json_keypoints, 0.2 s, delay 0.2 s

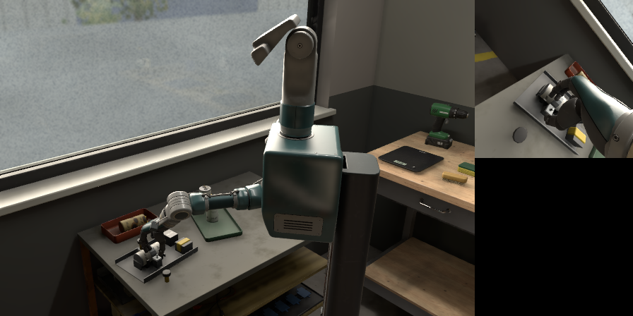R 501 -269 902, 0 -1 -100, 93 -37 0, 38, tips 15 20 125, 24 73 126, 6 73 126, -10 40 66, -22 39 59. Base. Camera 31 973 1800, 14 -91 -39, -99 -16 1
{"arm": {"points": [501.1, -267.1, 1022.0, 474.0, -258.3, 901.9, 527.7, -279.4, 902.1], "thumb": [14.5, 20.3, 124.6], "index": [23.7, 73.1, 125.5], "middle": [6.4, 73.0, 125.8], "ring": [-9.7, 39.9, 66.1], "little": [-21.6, 38.8, 59.4]}, "base": [0.0, 0.0, 0.000]}

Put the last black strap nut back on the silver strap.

{"arm": {"points": [460.4, -232.3, 1007.3, 431.8, -237.8, 887.3, 489.1, -229.8, 887.2], "thumb": [14.1, 20.4, 124.6], "index": [23.7, 73.8, 125.5], "middle": [6.4, 73.7, 125.7], "ring": [-9.8, 40.3, 65.7], "little": [-21.4, 38.8, 59.4]}}
